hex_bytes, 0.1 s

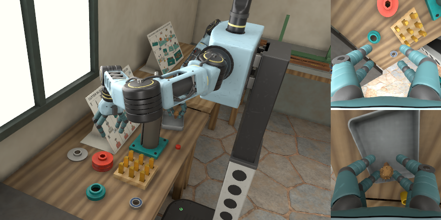R 157 902 1407, 0 100 -4, -96 1 28, 38, tips 19 -27 131, 19 27 131, -19 19 130, -19 -18 130. L -131 672 903, 0 100 0, 88 0 47, 50, tips 19 33 131, 19 -33 131, -19 -33 131, -19 33 131. Base. Camera 954, 6 53 85, 99 -11 0

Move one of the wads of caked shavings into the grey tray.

800800800800800800AA38008008008008008008008008008008008008008008008008008008BD800800800800800800800800800800800800800800800
